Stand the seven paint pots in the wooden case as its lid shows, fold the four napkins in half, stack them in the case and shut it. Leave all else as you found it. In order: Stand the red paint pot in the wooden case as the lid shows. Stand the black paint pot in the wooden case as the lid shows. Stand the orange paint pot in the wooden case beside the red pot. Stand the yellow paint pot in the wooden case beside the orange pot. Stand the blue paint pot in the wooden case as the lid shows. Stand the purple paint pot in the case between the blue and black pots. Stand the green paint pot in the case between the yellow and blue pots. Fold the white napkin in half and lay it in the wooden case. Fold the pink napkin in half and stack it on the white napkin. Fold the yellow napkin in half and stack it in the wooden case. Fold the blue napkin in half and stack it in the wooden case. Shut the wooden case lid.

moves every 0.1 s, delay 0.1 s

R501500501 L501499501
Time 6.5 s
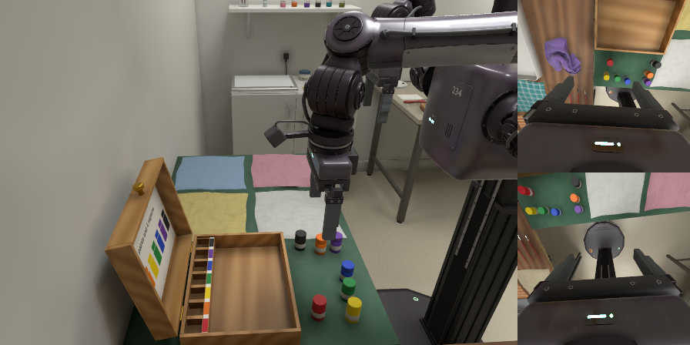C530 R577581472500600500495500600110e609499546 L531594381500600500495500600110e606517369

R501497501 L501497501
R501491501e499492499 L501491501e498492501
R502484502e498483499 L501483501e498483501
R502477502e499478499 L502476502e498478502
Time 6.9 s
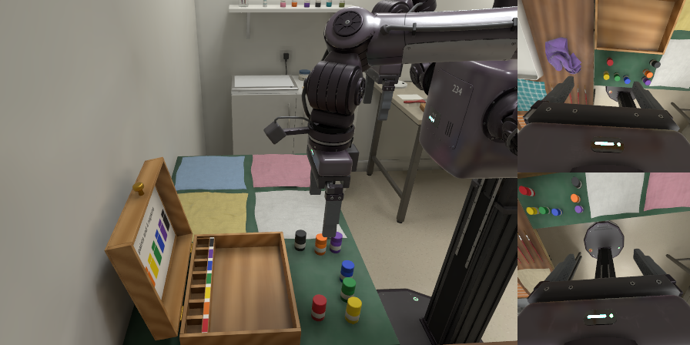C530 R577578472500600500495500600110e610498546 L531591381500600500495500600110e606515370

R502473501e502478499 L502472502e498477503
R501474501e501479498 L501474501e498478503
R501479501e499480498 L501478501e497480502
R501481501e499480499 L501480501e497481501
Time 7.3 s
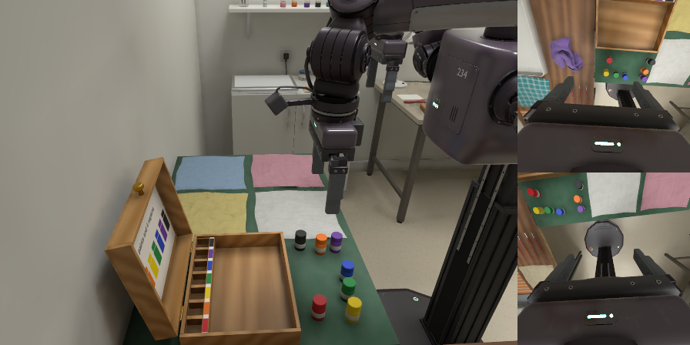C530 R577567472500600500495500600110e610488546 L531580381500600500495500600110e606505370

R501481501e499480499 L501480501e497481501
R501480501e498480499 L502481501e498481501
R501481501e498481499 L502481502e498481501
R501485501e496482499 L502485502e497483500
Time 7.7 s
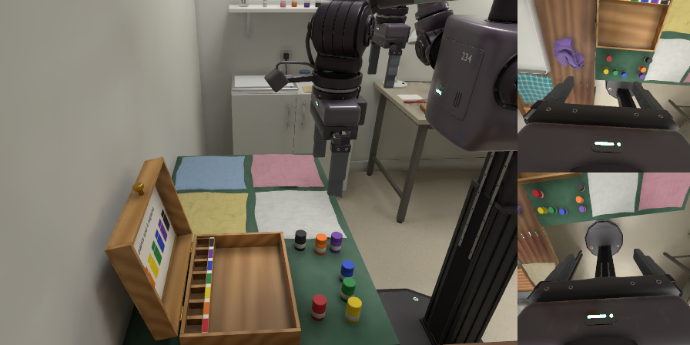C530 R577559472500600500495500600110e610479546 L531571381500600500495500600110e606496370

R502493502e496488499 L501492501e496490499
hold
hold
hold
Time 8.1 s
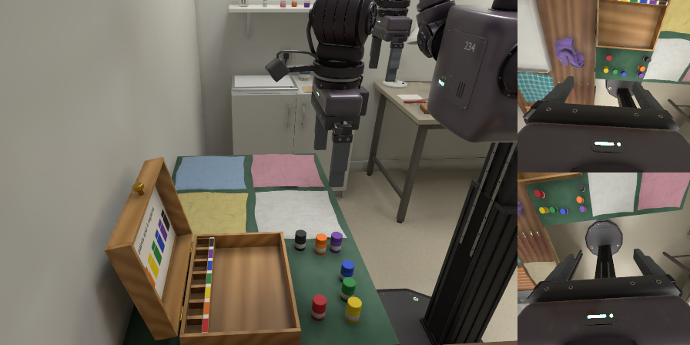C530 R577556472500600500495500600110e609474546 L531569381500600500495500600110e606492369

hold
hold
B502500492
B507501477
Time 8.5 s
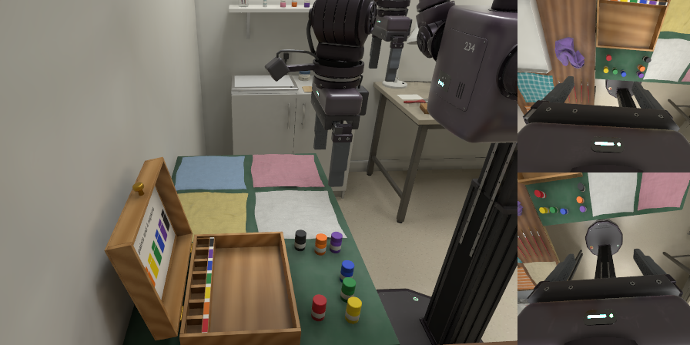C530 R577556472500600500495500600110e609474546 L531569381500600500495500600110e606492369

B513502460
B518502447
B520502439
B520502438
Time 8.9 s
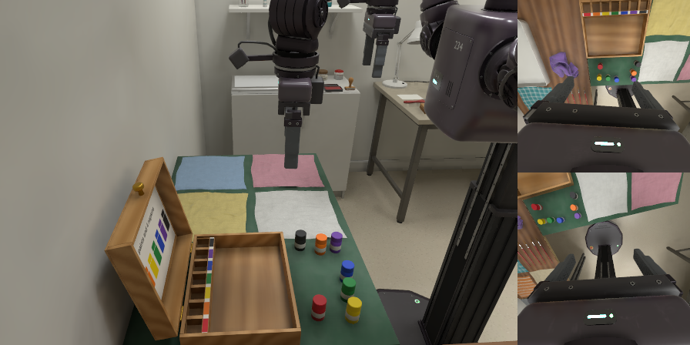C530 R572556481500600500508499600110e613474549 L514569397500600500509500600110e590492375

B518501444
B515501455
B509501471
hold
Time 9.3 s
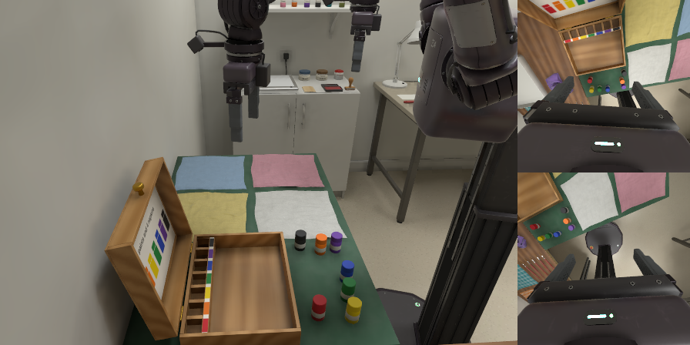C530 R567556494500600500524500597110e619474555 L496569420500600500524500597110e567492386

R502499498
hold
hold
hold
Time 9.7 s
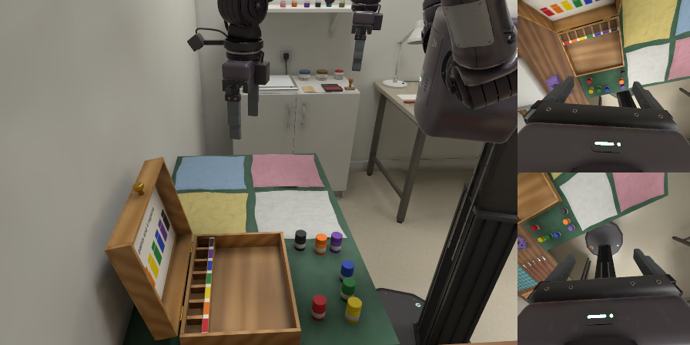C530 R568556494500600500525500597110e620474555 L497568420500600500525500597110e565492387

hold
hold
hold
hold
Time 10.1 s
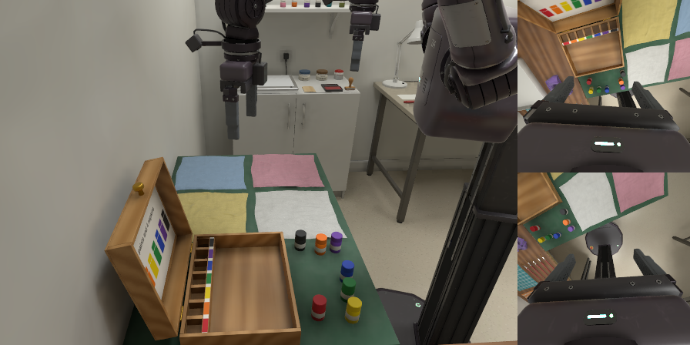C530 R567556494500600500525500597110e620474555 L496569421501600500525500597110e564492388

hold
L502499499
L501499497499500501500
L501498492498500501500
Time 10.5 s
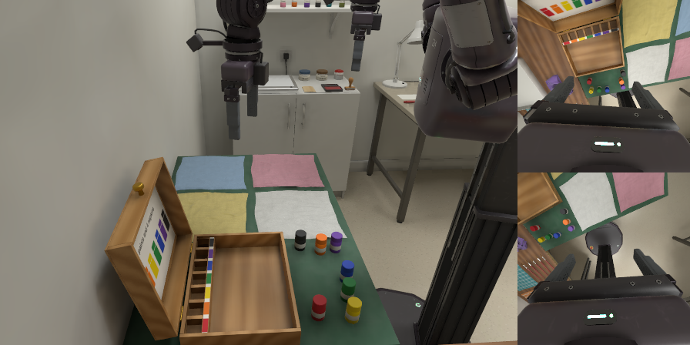C530 R567556494500600500525500597110e620474555 L496569420500600500525500597110e564492387

L503496486498500501500
L505495481497499502500e509496496
L506495476496499503500e512494495
L507495472496499503500e513495493
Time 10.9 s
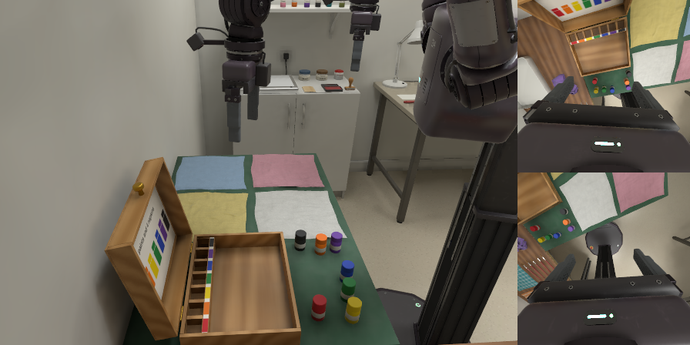C530 R567556494500600500525500597110e620474555 L497567413498600496524504597110e567491385

L508495469496499503500e514495491
L509495466495500503500e516496490
L512496463495500503500e518496489
L516498461495499502500e520497488
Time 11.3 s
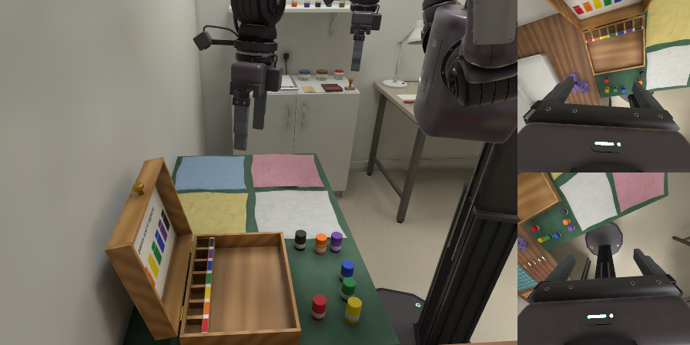C530 R567556494500600500525500597110e620474555 L501566398493599490523512597110e575489380

L519499460495499502500e522499486
L521502460495499502500e523501485
L524505461496500501500e524503485
L527508463497500500500e525505484
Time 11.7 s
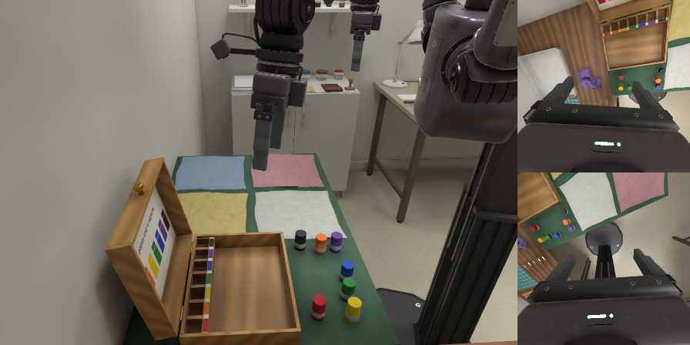C530 R567556494500600500525500597110e620474555 L509567381490598483522519596110e586488373

L529512466498500500500e525508483
L530516470498501500500e525510483
R501500501 L530520474499501499500
L530524478500501499500
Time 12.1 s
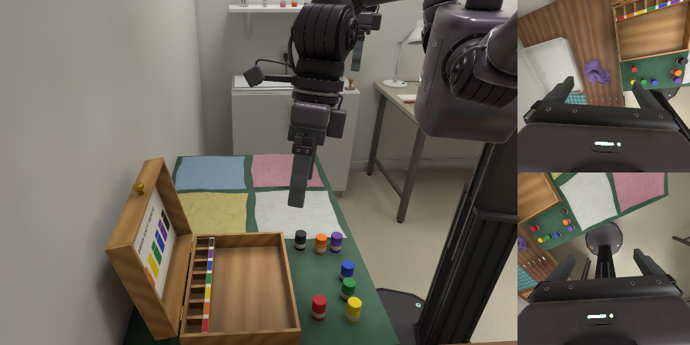C530 R567556494500600500525500597110e620474555 L521573366490598481523521595110e599492365

L528527482501500500500e523519483
L526530485501498501500e522523482
L524532488502496502500e520525483
L521534491502494502500e517525485
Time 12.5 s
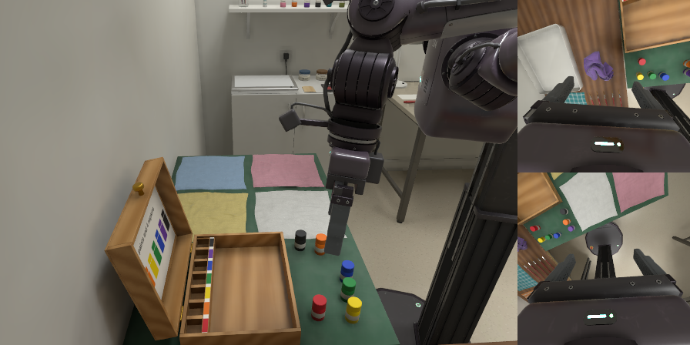C530 R567556494500600500525500597110e620474555 L533586358490598483521519596110e610500358

L518535495502493503500e515527486
L516535500503493503500e513528487
L513534505503493503500e510527489
L511534509503493503500e507528490
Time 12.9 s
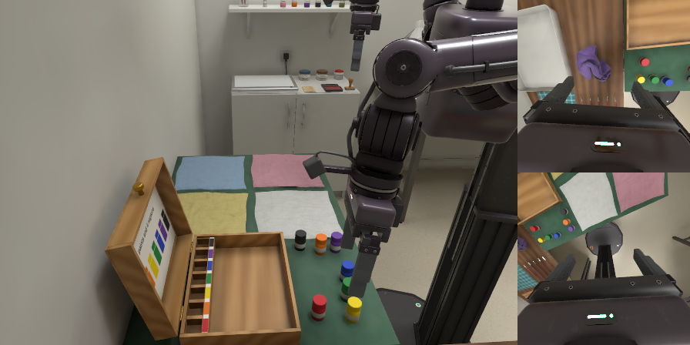C530 R567556494500600500525500597110e619474555 L540602356487598486511516598110e618512352

L509533513504494503500e506528491
L508531517504495503500e503526493
L507528520503496502500e502525493
L505526523503497502500e499525494
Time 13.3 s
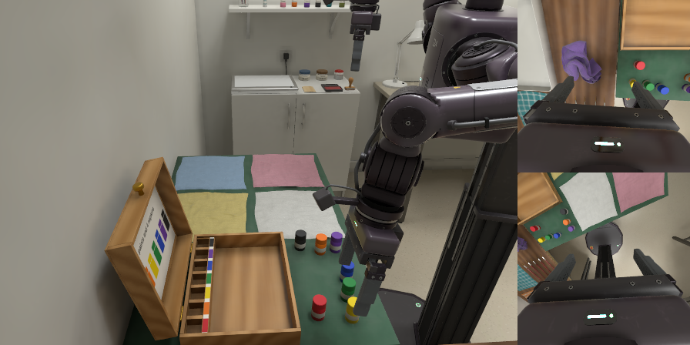C530 R567556494500600500525500597110e619474555 L543617362484598490501511599110e621524348

L503523524503497503500e497522496
L503520524503498503500e498522497
L502518524503498503500e498522497
L501515524503499503500e495517498
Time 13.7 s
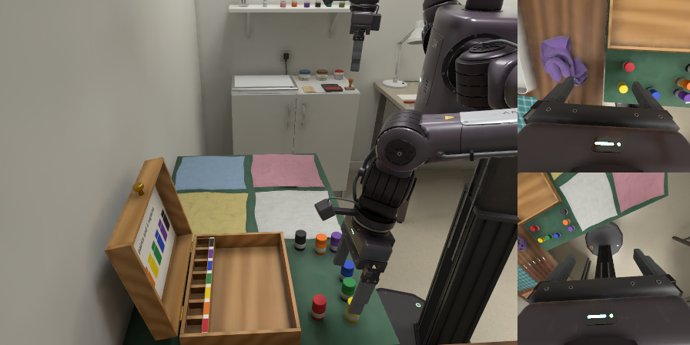C530 R567556494500600500525500597110e620475555 L544627373480598493497506600110e620534346

L501513523503500502500e494515498
L502511522502499502500e495515499
L501508520502499502500e495513499
L501506518502500502500e496510499
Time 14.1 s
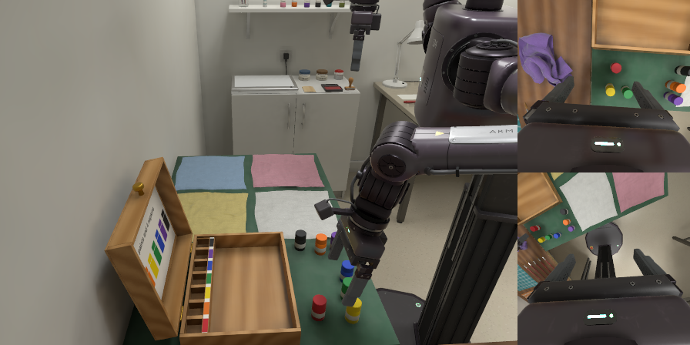C530 R567556494500600500525500597110e619474555 L544633382477597497496502600110e618541346

L501504516e494509500
L502504513501500501500e495506499
L501503510e495506500
L501502508500500501500e497506499
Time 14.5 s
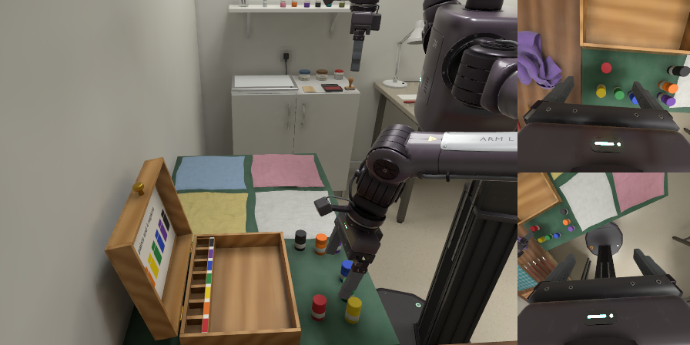C530 R567556494500600500525500597110e619474555 L544635389475597498495500600110e616545345

L501500505
L502500503
hold
hold
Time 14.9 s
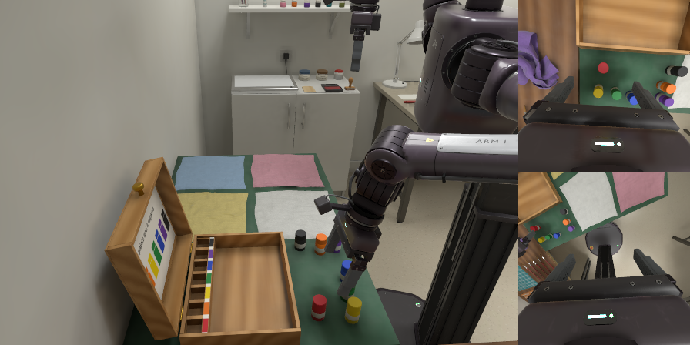C530 R567556494500600500525500597110e619474555 L543636390474597498495500600110e615547345

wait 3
L502498501
hold
hold
L499506500500500500496
L496515500
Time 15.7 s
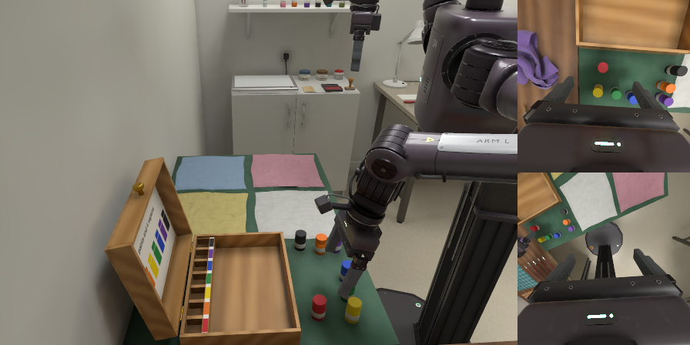C530 R567556494500600500525500597110e619474555 L544636391474597498495500600110e615547345

L492525500
L489531499501501501500
L490530499501501501496
L493526500
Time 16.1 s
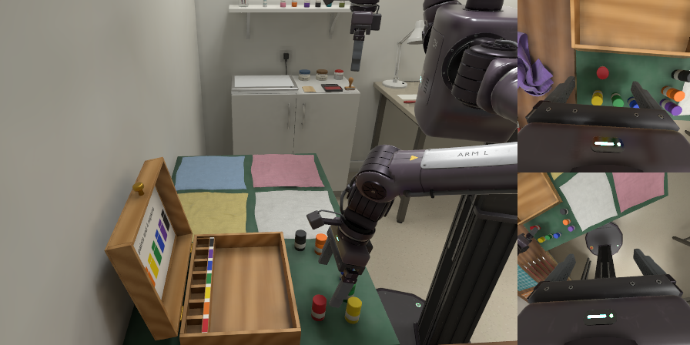C530 R567556494500600500525500597110e619474555 L540646390474597499496500600106e608546345

L496521500500500501496e477496503
L498518500e478495504
L499516501500500500496e481499503
L499514501
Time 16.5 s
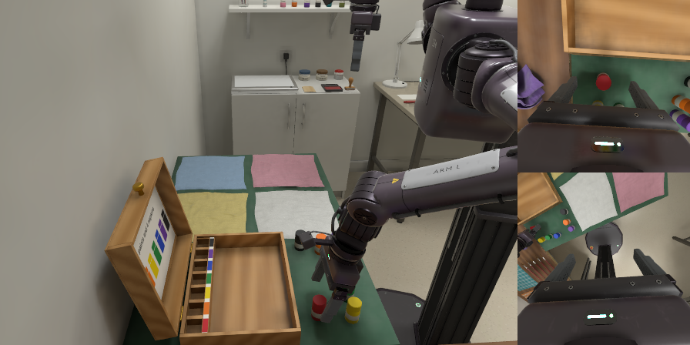C530 R567556494500600500525500597110e620474555 L537657390474597499496500600098e598544346

L499507501500500501496
hold
L502499501500500500496
hold
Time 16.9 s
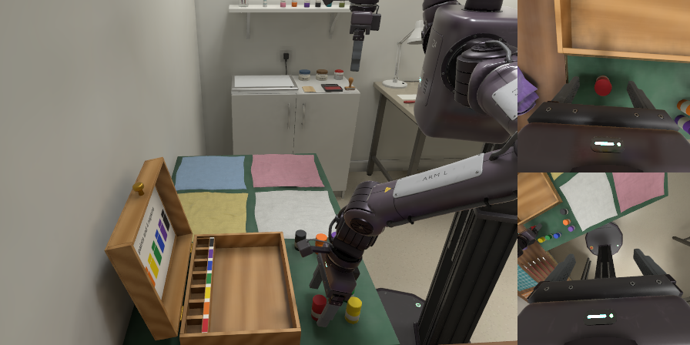C530 R567556494500600500525500597110e620475555 L536661390474596499496500600090e594545346

L501499501500500500496
hold
L501499500500500500496
L501499500
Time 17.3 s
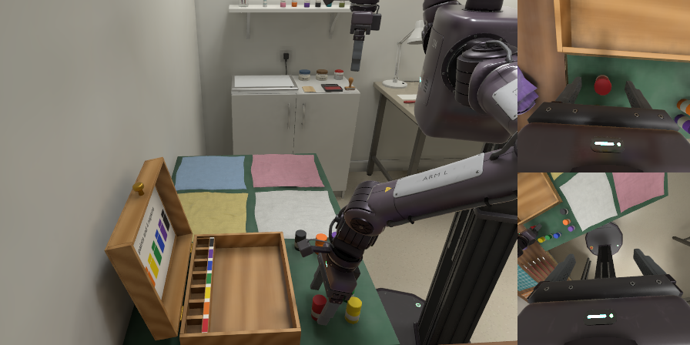C530 R567556494500600500525500597110e620475555 L537661390474597500496499600082e594545346

L501499500500500500496
hold
L501499501500500500496
hold
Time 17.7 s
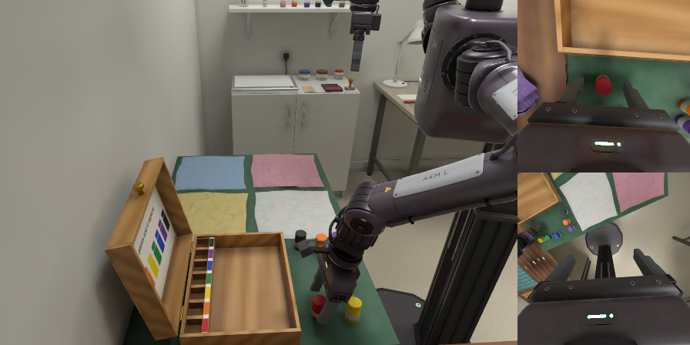C530 R567556494500600500525500597110e620475555 L537661390474597500496499600074e594545346

L501499501500500501496
hold
L502499500499500500496
hold
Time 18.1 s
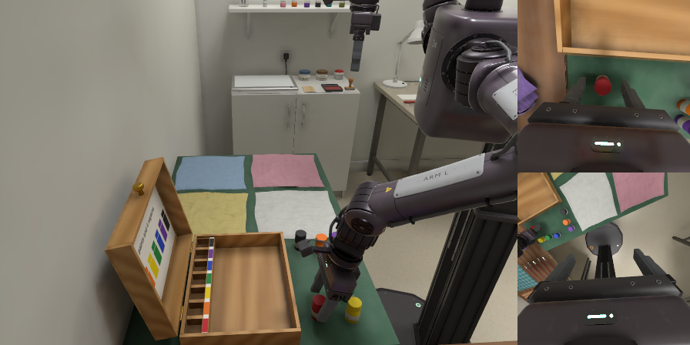C530 R567556494500600500525500597110e620475555 L537661390473596500496499600066e594545346

L501499501500500500496
hold
L501499500500500500496
L501499500
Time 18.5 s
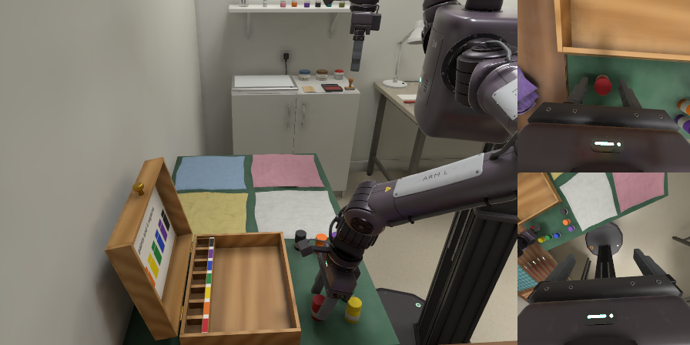C530 R567556494500600500525500597110e620475555 L537661390474596499496500600058e594545346

L501499501500500500496
L501499501
L501499501500500500496
hold
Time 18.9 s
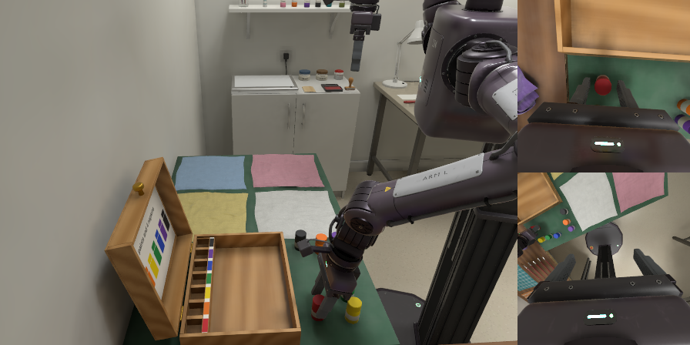C530 R567556494500600500525500597110e620475555 L537661390474597499496500600050e594545346

L501499500500500500496
hold
L501499501500500500496
L501499501
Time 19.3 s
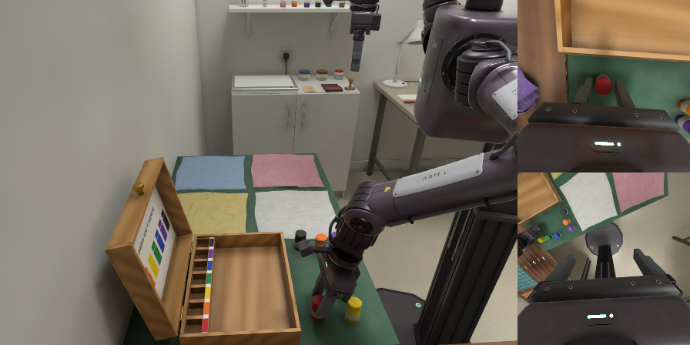C530 R567556494500600500525500597110e620475555 L537661390474597499496500600042e594545346

L501499501500500501496
hold
L502499500500500500496
L501499500
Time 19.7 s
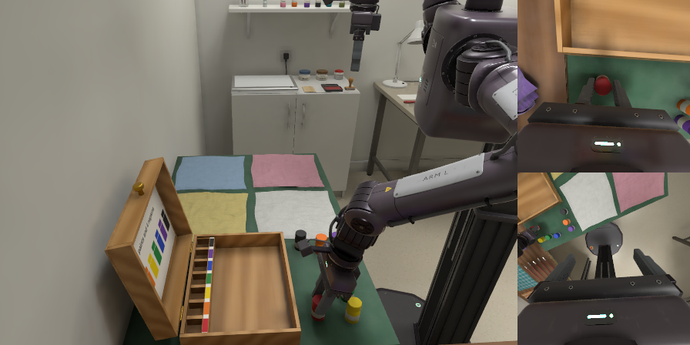C530 R567556494500600500525500597110e620475555 L537661390473596499496499600034e594545346

L501499500500500500496
L501499501
hold
hold
L501498500
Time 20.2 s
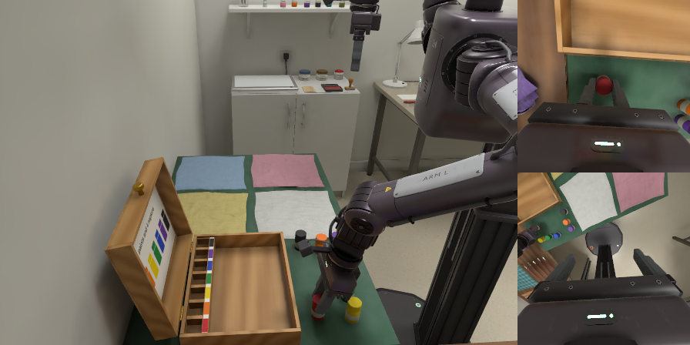C530 R567556494500600500525500597110e620475555 L537661390474597500496499600029e594545346

L501492500
L501485501
L501475501
L501467501
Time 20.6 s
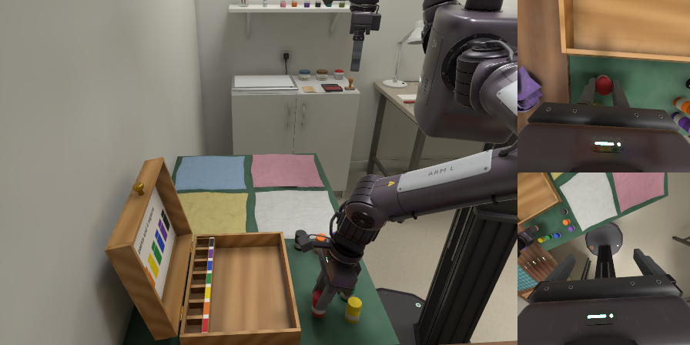C530 R567556494500600500525500597110e620475555 L537656390474597500496499600029e597544346

L497467499
L489472498e507504499
L475483495
L462492492
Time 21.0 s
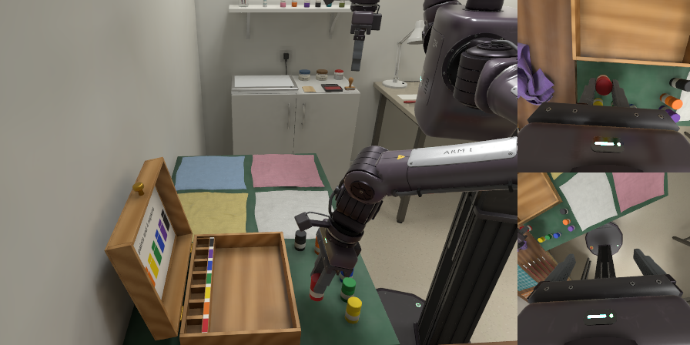C530 R567556494500600500525500597110e620474555 L533643389473596500496499600029e603544345

L455497491
L454499490
L454498490
L455498491
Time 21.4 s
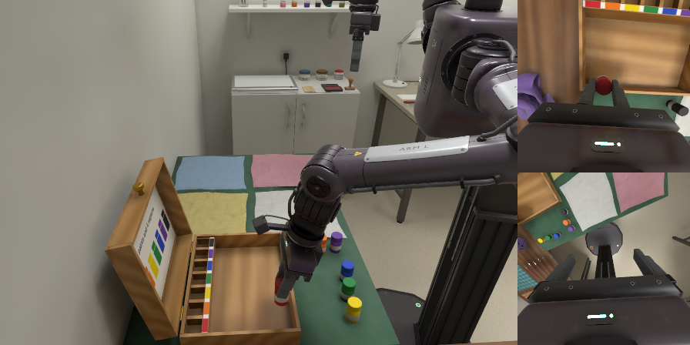C530 R566556494500600500525500597110e619474555 L513643384474597500496499600029e590545347

L455498491
L454498490
L454498490
L455498491e464498521
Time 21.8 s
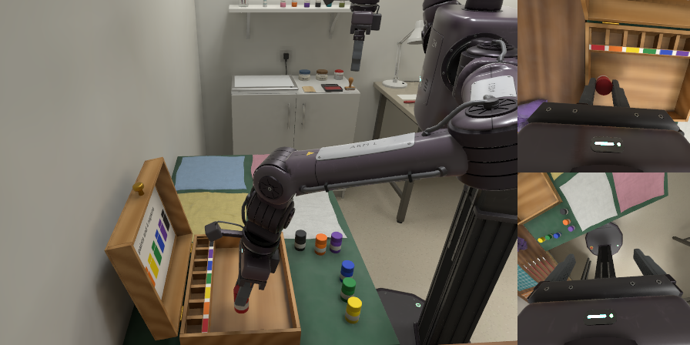C530 R567556494500600500525500597110e620474555 L492642379474597500496499600029e575545353

L459498491
L465498492
L477504495
L485507498
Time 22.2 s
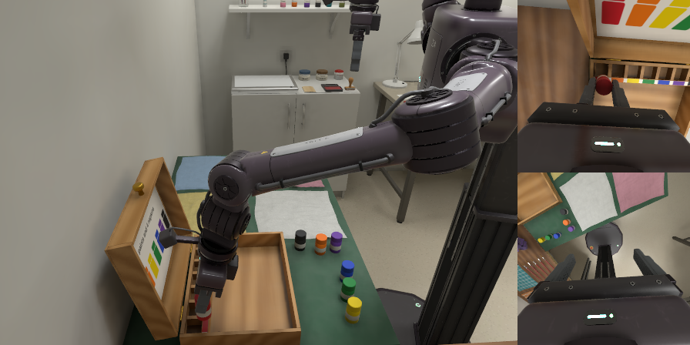C530 R567556494500600500525500597110e620474555 L475643375474597500496499600029e562545362

L491510499
L495510500
L498506501
hold
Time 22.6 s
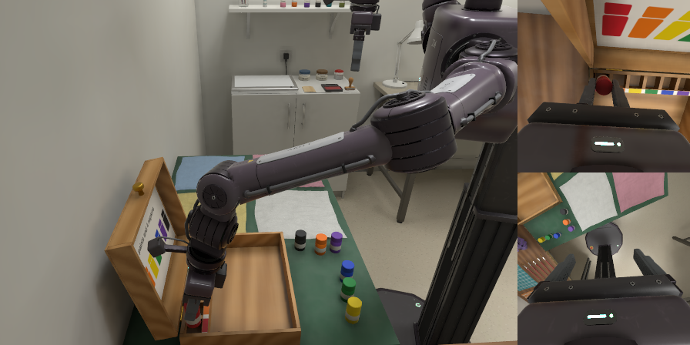C530 R567556494500600500525500597110e620474555 L471648375474597500496499600029e556547366

hold
hold
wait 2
L502501500
L502504499
